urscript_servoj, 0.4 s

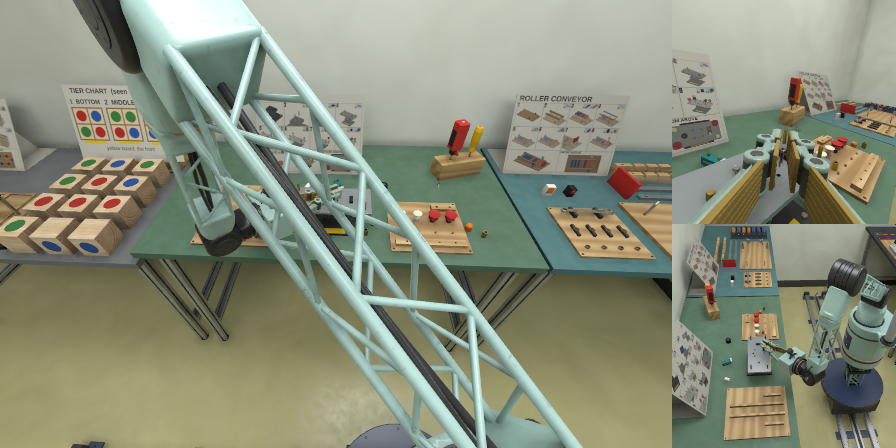R joints -48 52 116 -80 84 -12, 699 254 143, 64 -76 -14, -76 -64 0, 9. Torso joints 52. Camera 60 214 674, 69 3 -72, 5 -100 0
servoj([-0.8441, 0.9021, 2.0222, -1.4009, 1.4669, -0.2148])
rq_move(242)
set_torso([0.052])

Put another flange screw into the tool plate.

servoj([-0.8438, 0.9161, 2.0162, -1.3966, 1.4684, -0.2075])
rq_move(255)
